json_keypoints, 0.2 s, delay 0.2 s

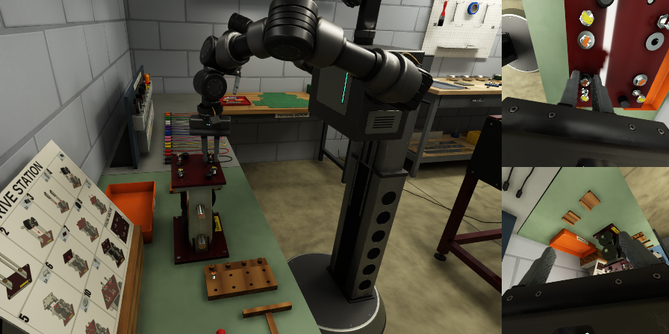R 455 -333 1123, 25 40 -88, -85 53 0, 100. L 565 129 1026, 0 0 -100, 98 -21 0, 20. Camera 667 950 1394, -24 -87 -43, -97 24 4
{"right": {"points": [424.8, -381.1, 1228.5, 505.6, -365.0, 1122.7, 404.4, -301.2, 1122.8]}, "left": {"points": [564.6, 128.7, 1146.4, 584.0, 124.4, 1026.4, 545.1, 132.9, 1026.4]}}

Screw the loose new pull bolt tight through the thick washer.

{"right": {"points": [424.2, -381.6, 1228.2, 505.0, -365.6, 1122.4, 403.9, -301.6, 1122.5]}, "left": {"points": [559.7, 126.8, 1146.0, 573.6, 141.2, 1026.0, 546.1, 112.4, 1025.9]}}
